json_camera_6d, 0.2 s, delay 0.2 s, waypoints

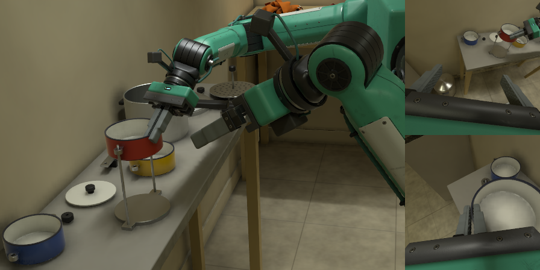R -109 2 1277, -42 86 -30, -79 -17 59, 6. L 36 -14 830, -62 35 70, 63 -31 71, 110. Base. Camera 704, -7 -92 -39
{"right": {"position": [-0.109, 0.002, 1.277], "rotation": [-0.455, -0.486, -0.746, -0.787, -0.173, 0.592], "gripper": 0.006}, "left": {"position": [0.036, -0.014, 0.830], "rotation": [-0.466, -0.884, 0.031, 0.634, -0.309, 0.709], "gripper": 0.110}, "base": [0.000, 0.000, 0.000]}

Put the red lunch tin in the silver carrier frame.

{"right": {"position": [-0.108, 0.011, 1.281], "rotation": [-0.450, -0.487, -0.749, -0.787, -0.180, 0.590], "gripper": 0.000}, "left": {"position": [0.036, -0.014, 0.830], "rotation": [-0.465, -0.885, 0.032, 0.634, -0.308, 0.709], "gripper": 0.110}, "base": [0.000, 0.000, 0.000]}
